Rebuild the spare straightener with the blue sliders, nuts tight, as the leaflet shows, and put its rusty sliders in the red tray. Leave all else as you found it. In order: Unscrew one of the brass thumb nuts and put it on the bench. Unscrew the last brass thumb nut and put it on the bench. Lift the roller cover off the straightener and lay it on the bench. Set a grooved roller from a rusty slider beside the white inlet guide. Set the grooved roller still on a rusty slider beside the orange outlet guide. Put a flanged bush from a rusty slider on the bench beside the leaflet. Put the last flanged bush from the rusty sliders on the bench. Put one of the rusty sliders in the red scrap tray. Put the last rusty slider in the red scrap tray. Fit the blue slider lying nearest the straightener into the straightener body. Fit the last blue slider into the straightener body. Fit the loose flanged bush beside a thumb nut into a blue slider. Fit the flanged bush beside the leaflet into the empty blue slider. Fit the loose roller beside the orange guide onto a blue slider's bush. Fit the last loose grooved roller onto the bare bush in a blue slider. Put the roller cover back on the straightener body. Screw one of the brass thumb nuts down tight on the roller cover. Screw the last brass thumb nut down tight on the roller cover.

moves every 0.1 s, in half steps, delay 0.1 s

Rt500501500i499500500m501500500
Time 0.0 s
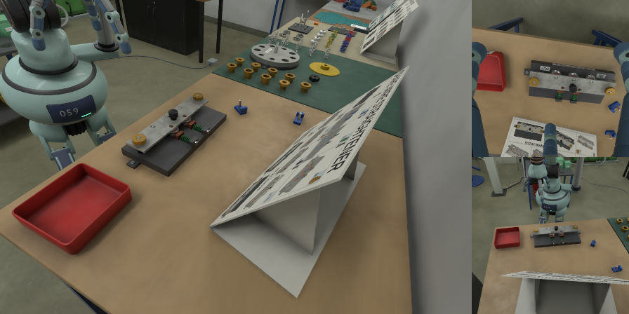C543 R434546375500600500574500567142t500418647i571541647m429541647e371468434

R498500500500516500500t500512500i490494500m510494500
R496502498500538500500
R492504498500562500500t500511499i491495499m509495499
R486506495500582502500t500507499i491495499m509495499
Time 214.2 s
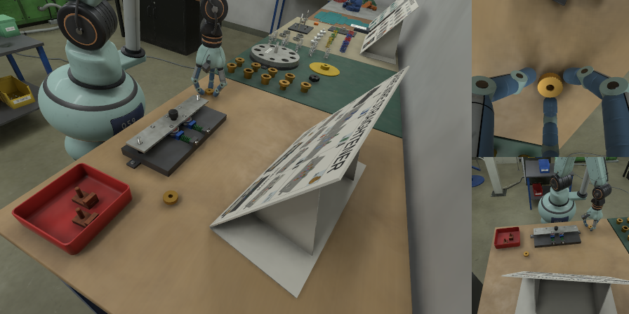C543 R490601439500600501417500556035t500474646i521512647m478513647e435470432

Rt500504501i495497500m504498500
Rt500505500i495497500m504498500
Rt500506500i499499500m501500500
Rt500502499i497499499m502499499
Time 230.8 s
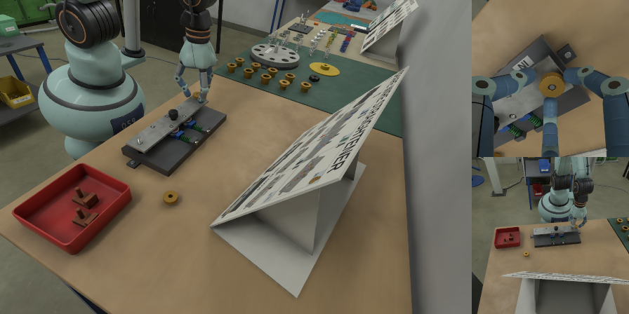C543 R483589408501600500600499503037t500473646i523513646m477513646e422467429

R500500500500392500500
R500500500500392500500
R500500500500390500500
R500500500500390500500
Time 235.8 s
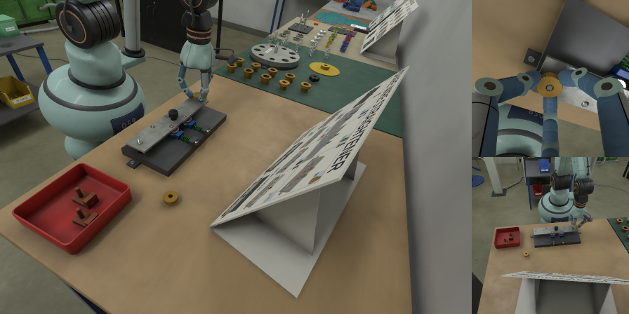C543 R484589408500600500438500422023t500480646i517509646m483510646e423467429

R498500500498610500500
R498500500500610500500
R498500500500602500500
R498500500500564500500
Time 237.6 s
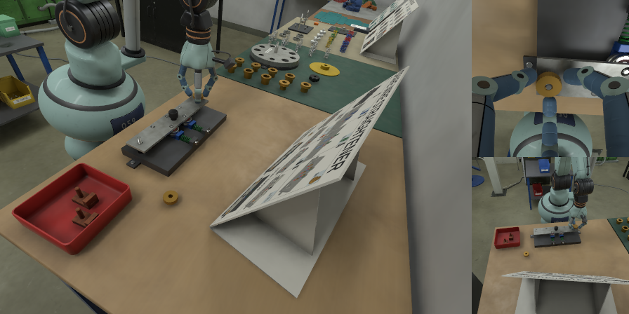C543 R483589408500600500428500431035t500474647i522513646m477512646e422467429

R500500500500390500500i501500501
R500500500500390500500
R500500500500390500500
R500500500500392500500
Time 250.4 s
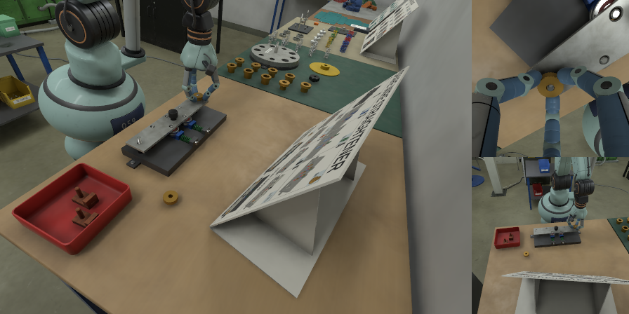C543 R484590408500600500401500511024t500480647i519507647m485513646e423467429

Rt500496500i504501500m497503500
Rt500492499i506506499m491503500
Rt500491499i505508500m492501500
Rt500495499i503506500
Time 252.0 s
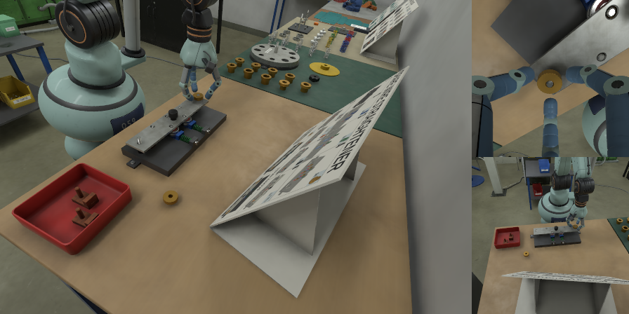C543 R483588409499600500401499511042t500471647i525514646m475515646e422467429

R500474474500464500500
R499480452500440500500
R497488428500420500500
R496494412500408500500
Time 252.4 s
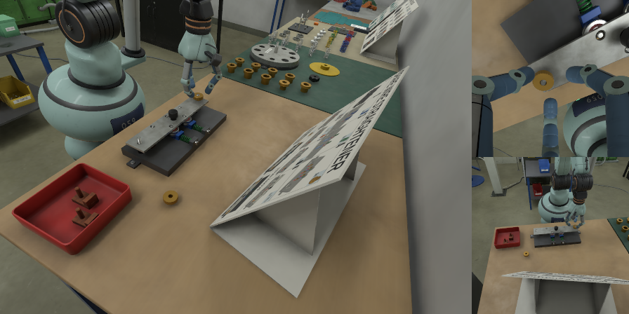C543 R483582403500600500401500485042t500471647i525514646m475515646e420467430

R494498401500404500500
R494500399500406500500
R494500399500404500500
R496502400500404500500
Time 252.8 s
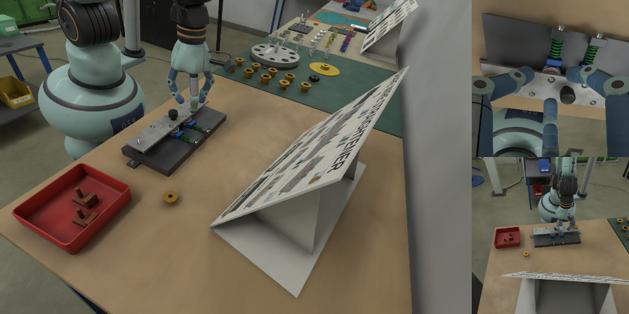C543 R482582382500600501434500425042t500471647i525514646m475515646e425468425

R496502400498404500500
R494500399498406500500
R494498397498404500500
R494500399500404500500
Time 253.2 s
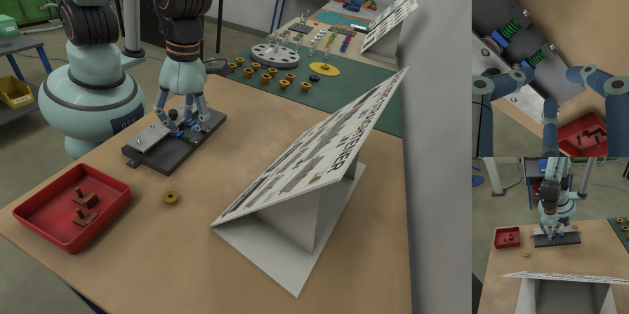C543 R481582359500600501500501400042t500471647i525514646m475515646e432472415

R494502399500404500500
R496508402500404498500
R496516406498404498500
R497532424498404500500
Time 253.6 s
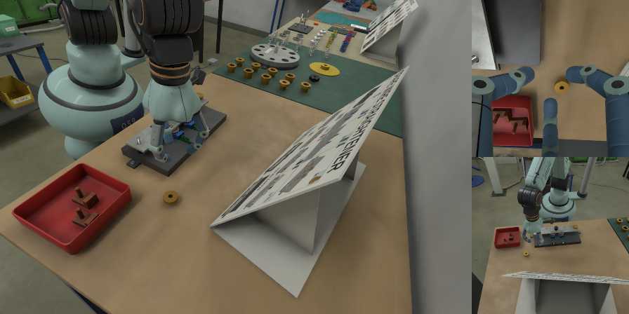C543 R480582337500600501567501426042t500471647i525514646m475515646e437479402

R497548452498404500500
R500546476498414500500
R499534492500430500500
R500520500500452500500
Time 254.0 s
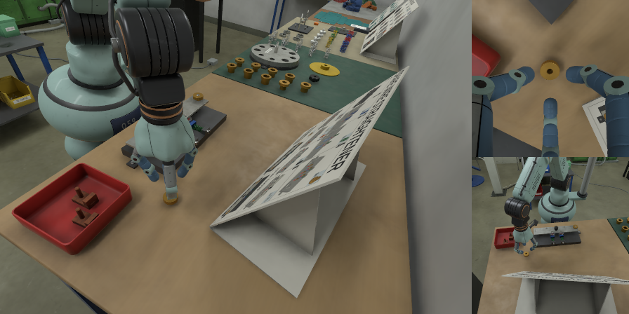C543 R479591325499600500599501486042t500471647i525514646m475515646e441486392

R500508500498478500500
hold
hold
R500512502500502498500
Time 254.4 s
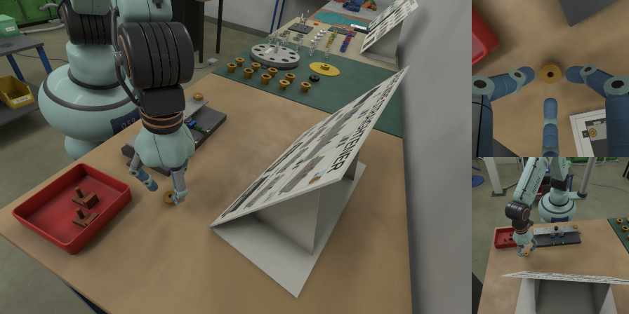C543 R479594325499600500600501509042t500471647i525514646m475515646e441487391

R502526502
R500528502502502498500
R500524500
R500518500
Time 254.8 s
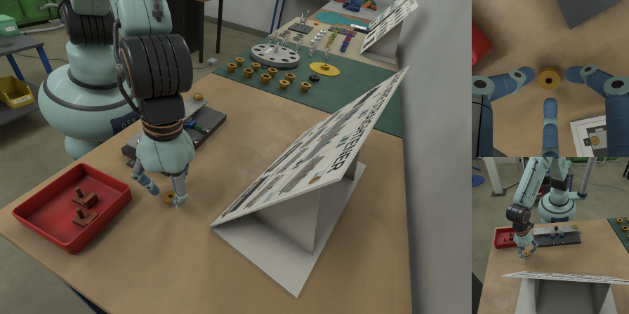C543 R479598325500600501600500507042t500471647i525514646m475515646e442488389

R500514500
hold
R500502500
hold
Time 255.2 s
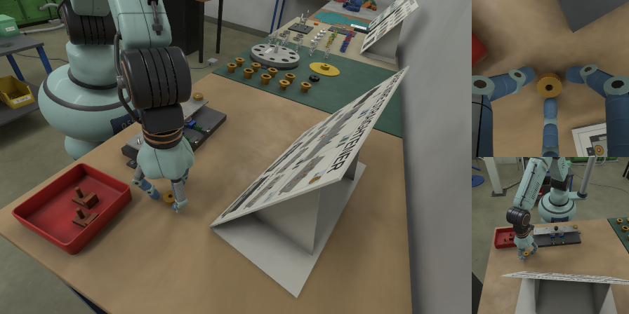C543 R479601325501600501600499507042t500471647i525514646m475515646e443490388

hold
Rt500505500i496498500m503498500
hold
Rt500505500i496498500m503498500
Rt500505500i496498500m504498500
Rt500505500i496498500m504498500
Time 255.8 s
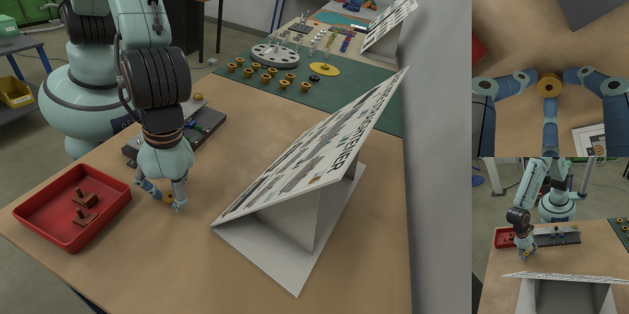C543 R479601325501600501600499507034t500476647i522512646m478513646e443490388

Rt500505500i496498500m504498500
Rt500500499i496498500m499500500
Rt500499500i496498500
Rt500504499i498499499m503497499
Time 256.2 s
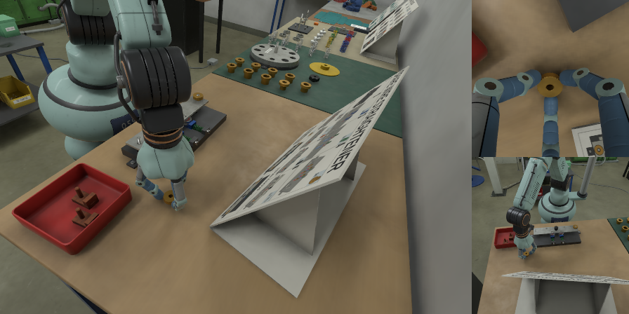C543 R479601325501600501600499507028t500479647i518510647m479513647e443490388

Rt500509497i492495496m510494496
Rt500510496i491495495m512493495
Rt500510496i489494494m513493494
R500494500498500502500t500510496i488493494m513492494
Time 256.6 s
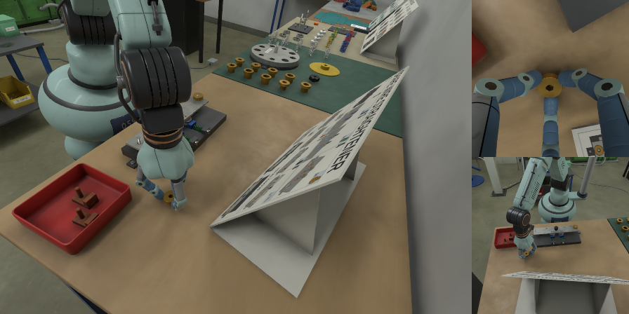C543 R479601325501600501600499507025t500481646i516509646m480512646e443490388

R500482500
R500468502498488500500i489494494
R498454504500466500500
R489442513500444500500
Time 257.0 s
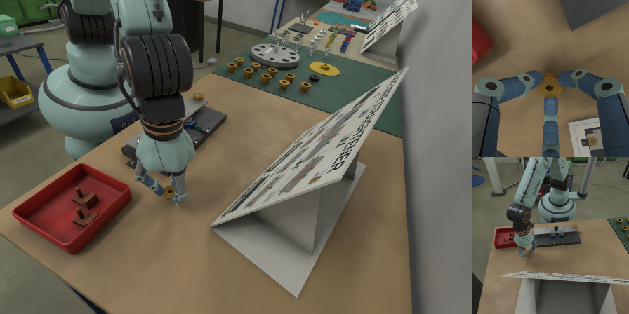C543 R479596325500600499599500514024t500481646i516509646m481512646e442488390

R478436527500426500500t500511495i488494494m513491493
R465446548500416502500t500512494i486493493m515490492
R452468565500412502500t500514494i485492492m517489491
R445488575502412500500i484491492m518489491
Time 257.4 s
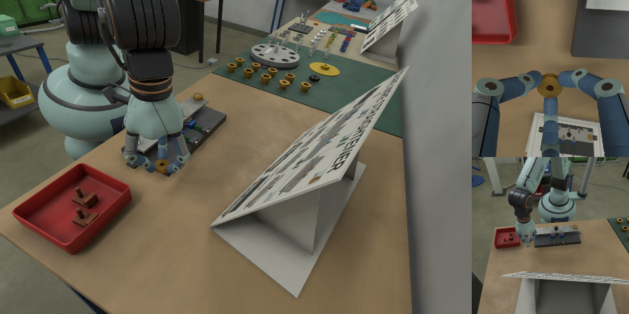C543 R473584333500600499575501566024t500481646i516509646m481512646e436480399

R443496577502414500500
R447500571502414502500
R454502561502412502500
R467504544502420502500i483492491
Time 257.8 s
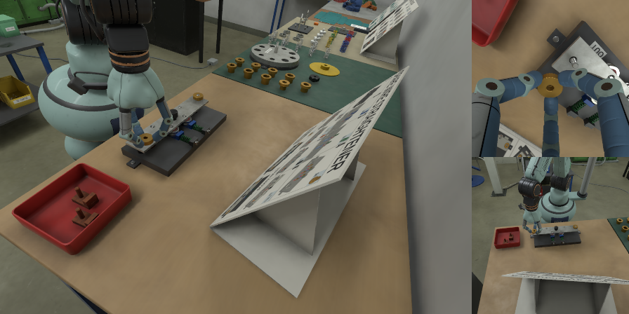C543 R461583349500600499519501598024t500481646i517509646m481512646e428472413

R478506527502434500500
R489506513502456500500
hold
R500502502t500512495i485493493m514491493
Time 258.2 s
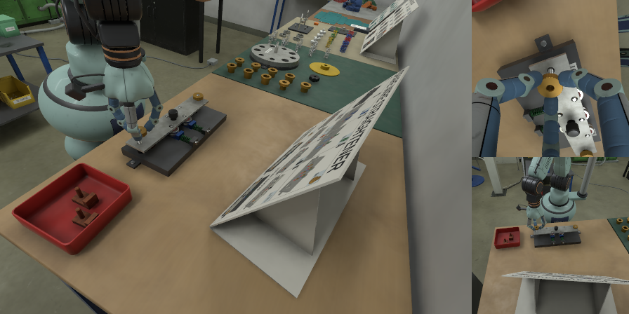C543 R457584354500600500477500597024t500481646i516509646m481512646e425470417

Rt500510496i488495495m512492495
R500500500500500500500m512492494
hold
Ri488494494
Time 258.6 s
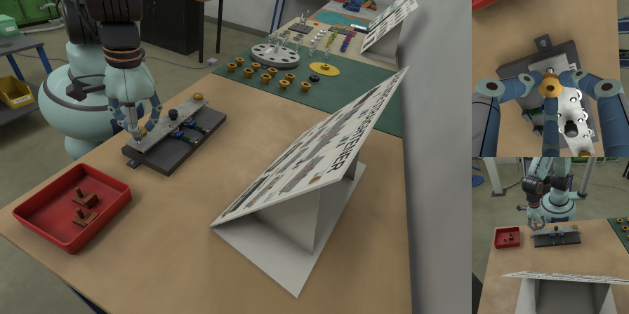C543 R457585355500600500477500597024t500481646i516510646m481512646e425470417

R498500496
R496502496
R498506498
R500508500
R500508500
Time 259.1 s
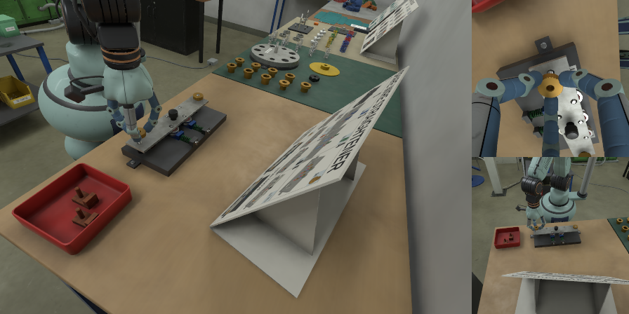C543 R456585354500600500477500597024t500481646i516510646m481512646e425470417

R500512500i487494494m514491493
R502518500t501512494i486493493m515491492
R502514500t501510496i488495495m513492494
Rt501510495i487494494
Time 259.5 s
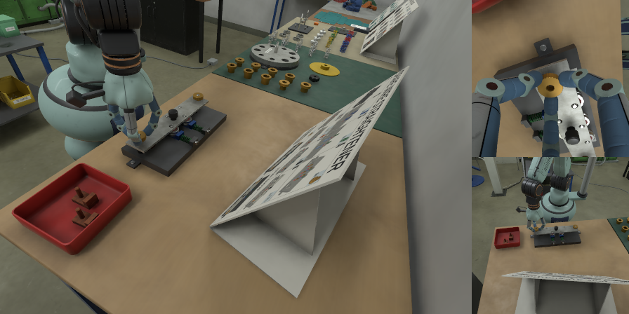C543 R456588354500600500477500597024t500481646i517510646m482512646e426470415

R502502502t501511495i484493492m514491493
Rt501513494i483492491m516490492
Ri482491490m516489491
R502504502500524500500t501514494i482492491
R502504502500568500500t501514493
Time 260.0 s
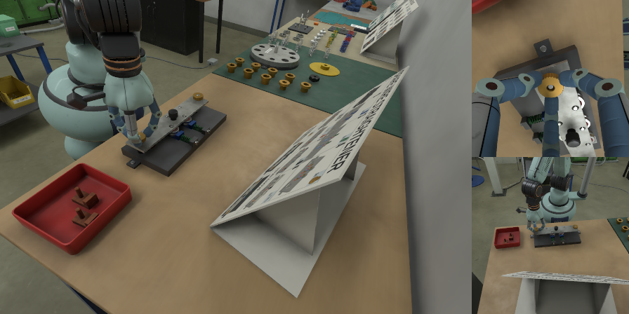C543 R456588354500600500477500597024t500481646i517510646m482512646e426471415

R502502500500600500500
R502502500500610500500t501514494i483494492m515489492
R502502500500612500500
R502502500500612500500
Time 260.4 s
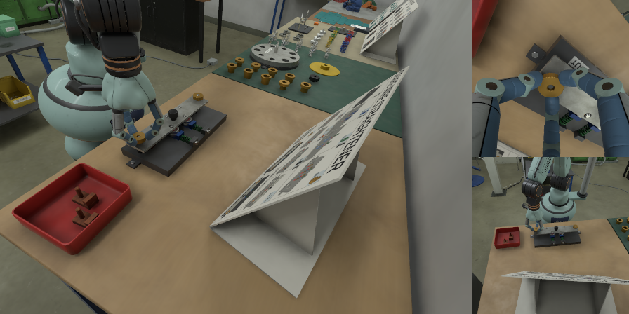C543 R456588354500600500540500592023t500482646i517509646m483512646e426471415

R502502500500610500500t501514493i482493491
R502502500500612500500
R502504498500612500500
R502502498498612500500
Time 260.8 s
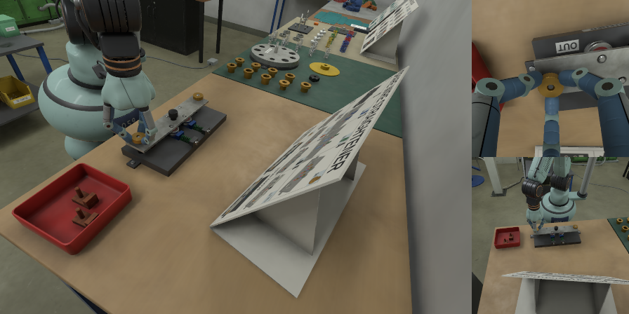C543 R456588354500600500595500531023t500481646i517509646m483512646e426470415

R502502498498612500500t501514494i482494492
R502504498500610500500t501514494
R502502496500612500500t501514494i481494491
R500502496500612500500t501514493
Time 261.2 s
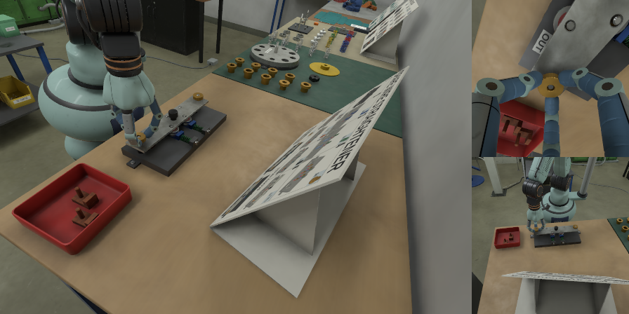C543 R456588354500600500587500450023t500481646i517509646m483512646e426470415

R500504496500610500500t501514493
R500504496500610500500t501514493
R500502496498612500500t502514493
R498502498498612500500t502514493
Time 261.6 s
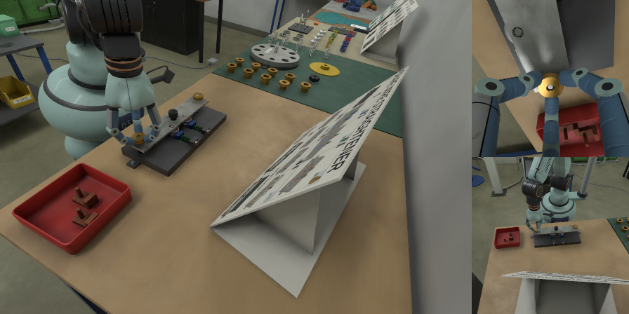C543 R457589354500600500521500402023t500481646i517509646m483512646e426471415

R498502498500612500500t502514493
R498502498500610500500t502514493m515489492
R498502498500610500500t502514494i481494491
R498502500500612500500t502514494
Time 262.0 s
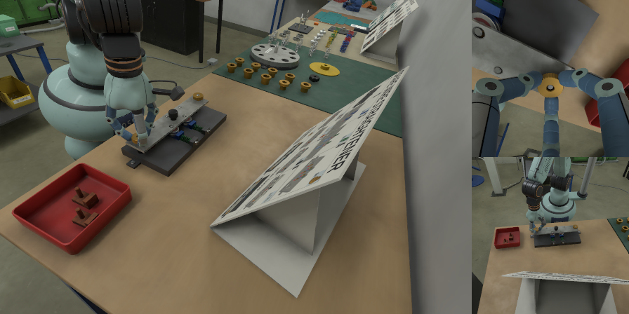C543 R457589354500600500442500419023t500481646i517509646m482512646e426471415

R498504500500612502500t502514494m515489492
R498504500500612502500t502514494
R498502500500612500500t502514494
R498502502500612500500t502514494
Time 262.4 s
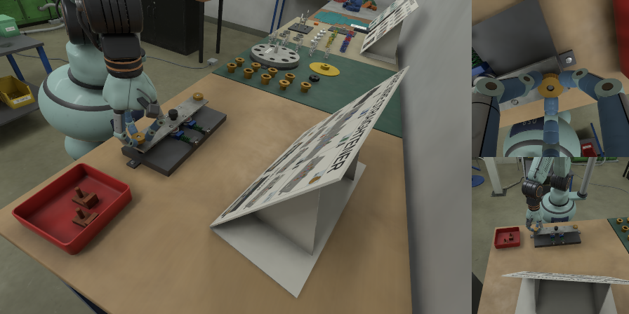C543 R457589354500600500401500489023t500481646i517510646m482512646e426471415

R498504502500612502500t502514494
R500504502500612502500t502514493
R500502502500586500500t502514494
R500502502500542500500t502514494i483494492
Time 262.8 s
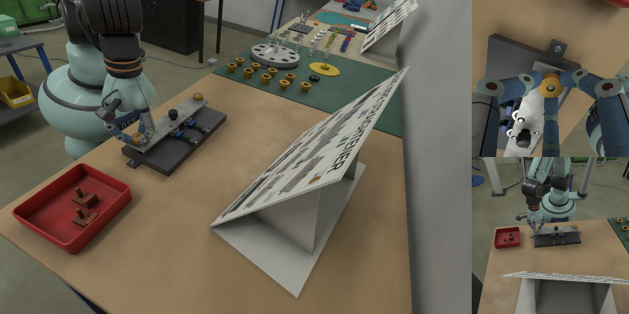C543 R456589354500600500425500567023t500482646i517510646m482512646e426471415

Rt502514494i482494491
Rt502514494i481493491
Rt502514493i482493491
Rt501507497i490497496m508494496
Rt500501500i499500500m501500500
R500504502500498500500t500498500i502501500m498501500
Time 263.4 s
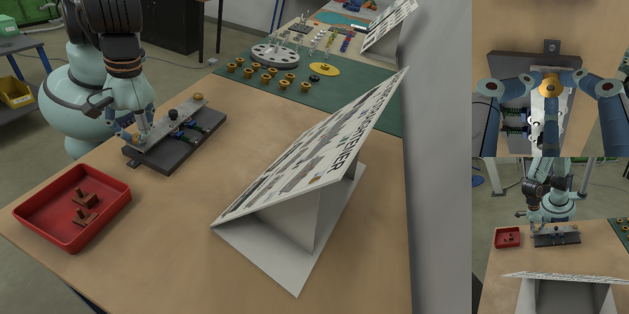C543 R456589354500600500439500579024t500481646i517510646m482512646e426471415

Rt500496500i503502500m496502500
R500502502500472500500t500496500i503502500m496502500
R500500500500430500500m498501500
R500500500500402500500t500497500i502501500
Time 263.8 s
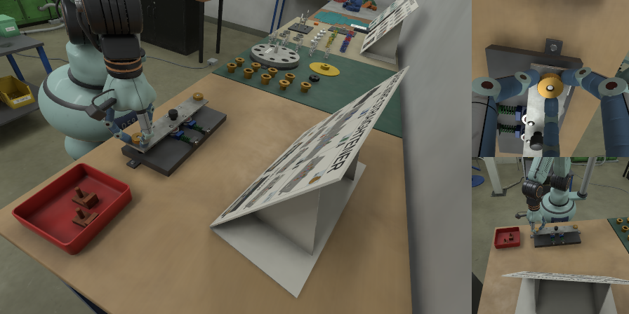C543 R456589354500600500426500568032t500477647i520512646m478514646e426471415

R500500500500392500500m500499500
R500500500500390500500t500498500i502501500
R500500500500392500500m499499500
R500500500502390500500t500499500
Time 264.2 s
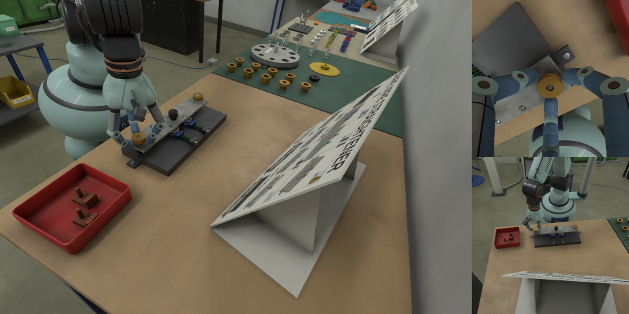C543 R456589354500600499400500493035t500474647i522513646m478514646e426471415

R500498500502390500500
R500498498500390500500
R500500500500392500500
R500500500500390500500
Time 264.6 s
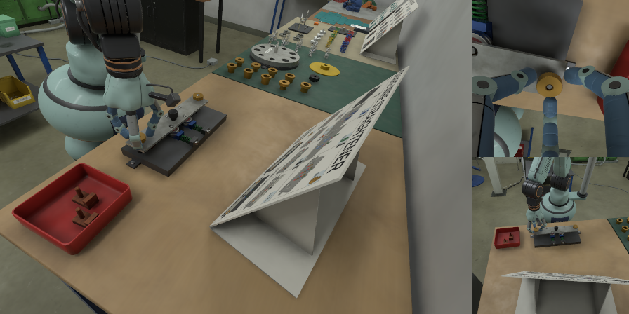C543 R456589354500600499438499421037t500474647i523513646m477513646e426471415

R500500500500390500500
R500500500502390500500
R500500500502392500500
R500500500500390500500
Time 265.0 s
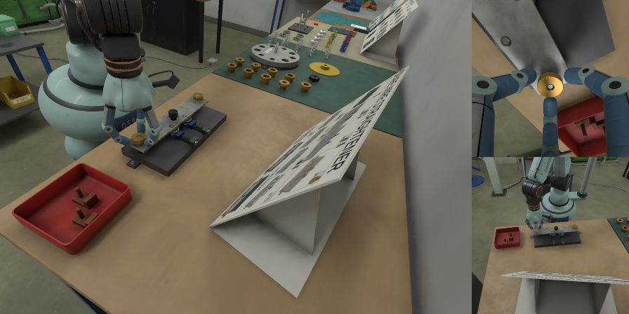C543 R456589354500600500517500402037t500474647i523513646m477513646e426471415

R500500500500390500500
R500500500500390500500
R500500500500390500500
R500500500500392500500
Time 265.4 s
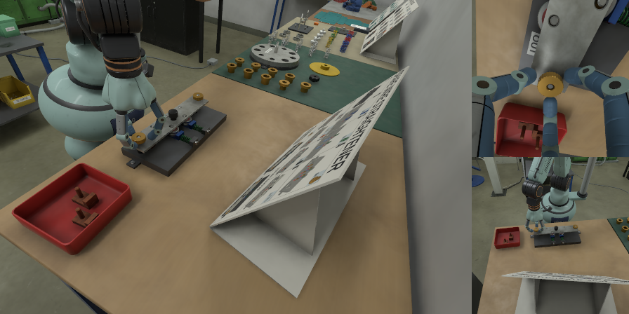C543 R456589354500600499585499447037t500474647i523513646m477513646e426471415

R500500500500392500500
R500500500500390500500
R500500500500390502500
R500500500500390502500
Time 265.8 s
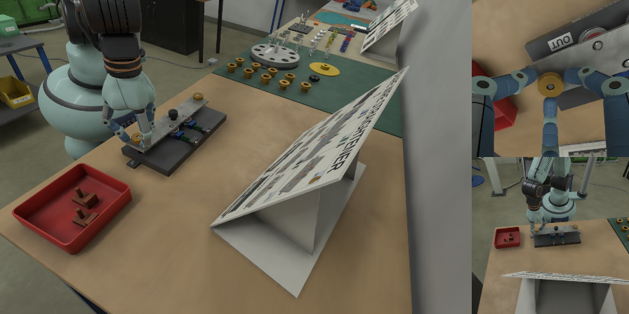C543 R456589354500600499596500527037t500474647i523513646m477513646e426471415

R500500500500390500500
R500500500502390500500
R500500500500392500500
R500500500500390500500
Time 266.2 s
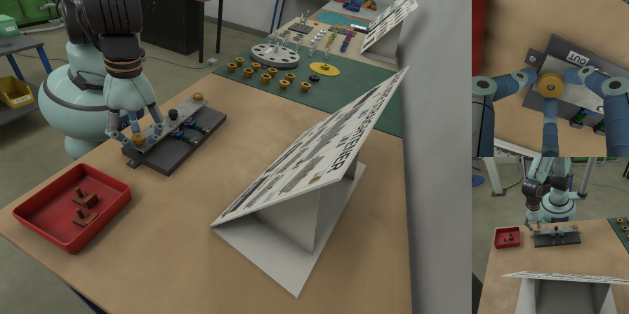C543 R456589354500600500545500590037t500474647i523513646m477513646e426471415

R500498500500390500500
R500498500500416500500
R500500500500460500500
hold
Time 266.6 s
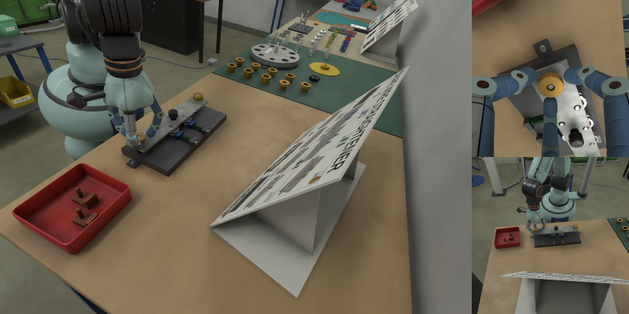C543 R456589354500600500478500598037t500474647i523513646m477513646e426471415

hold
hold
Rt500505500i496498500m503498500
hold
Rt500505500i496498500
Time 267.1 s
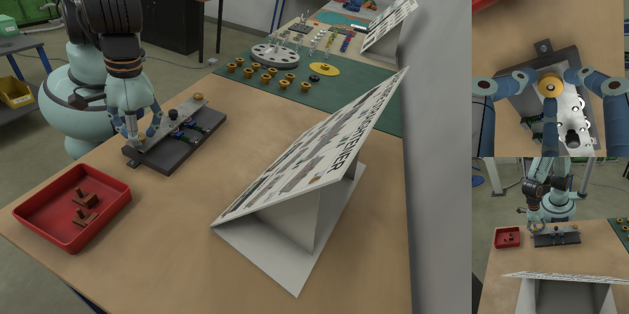C543 R456589354500600500476500597033t500476647i521513646m478512646e426471415

Rt500505500i496498500m503498500
Rt500505500i496498500m503498500
Rt500499500i501500500m504498500
Rt500504498i496497498m504498498
Rt500509495i489493494m510494495
Rt500511495i487492493m512494494
Ri488493494m511494495
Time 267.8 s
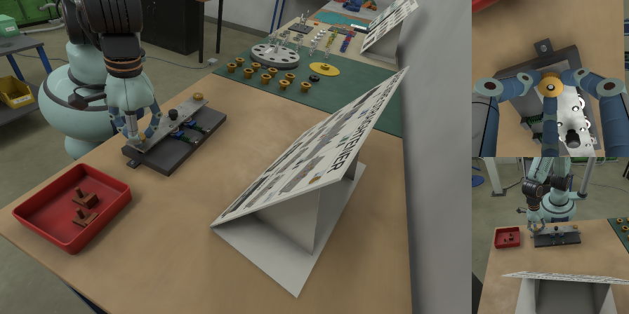C543 R456589354500600500476500597026t500480646i518511646m481510646e426471415

R500500500500526500500
R500500500500570500500
R500500500500600500500
R500500500500608500500t500510496i487493494m511492494
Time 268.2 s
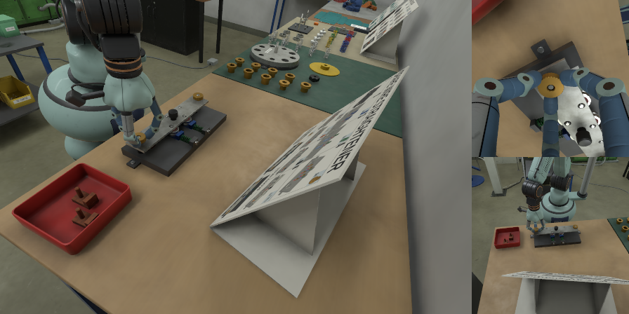C543 R456589354500600500501500600024t500481646i518510646m482511646e426471415

R500500500500610500500t500512495i485493493m512491493
R500500500500610500500t500513494i483492492m514490492
R500498500500610500500t500514494i482491491
R500498500500608500500m514490492
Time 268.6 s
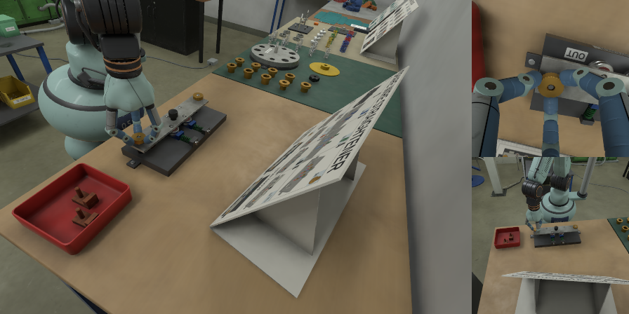C543 R456589354500600500575500566024t500481646i518510646m483511646e426471415

R500500500500610500500i482492491
R502500500500610500500
R502500500500610500500
R500500500500610500500
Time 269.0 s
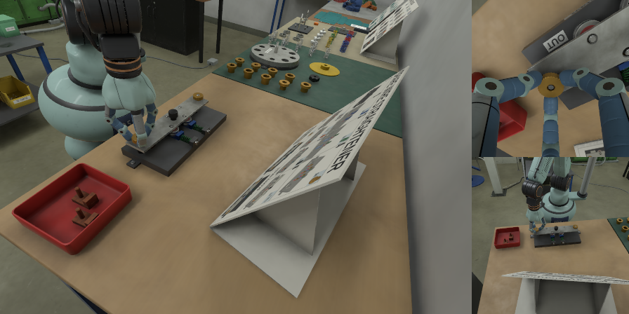C543 R456589354500600500599500490024t500481646i518510646m483510646e426471415

R500500498500610500500
R500500498500612500500
R500498498500610500500
R500500498500610500500
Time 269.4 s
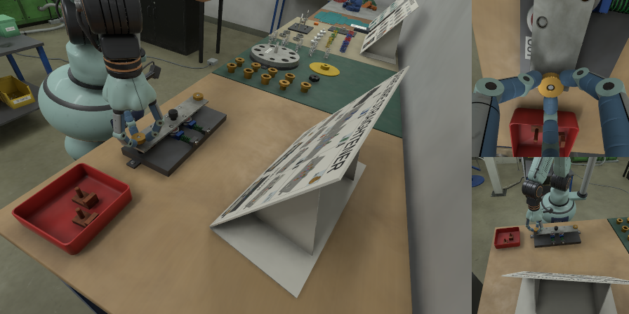C543 R456589354500600500558500419024t500481646i518510646m483510645e426471415

R500500498500610500500
R500500498500610500500
R500500498500608500500
R500500500500610502500m514489492
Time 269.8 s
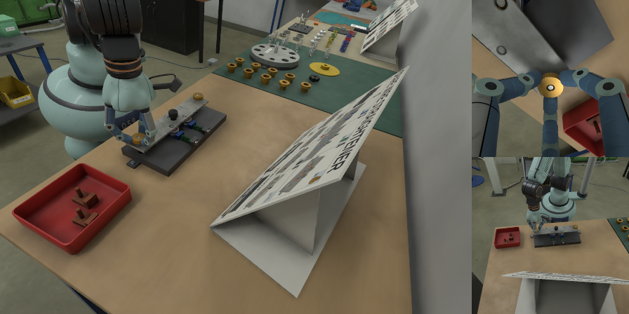C543 R456589354500600500479500402024t500481646i517510646m482510646e426471415

R498500500500610502500
R498500500500610500500
R498500500498612500500
R498500500500612502500
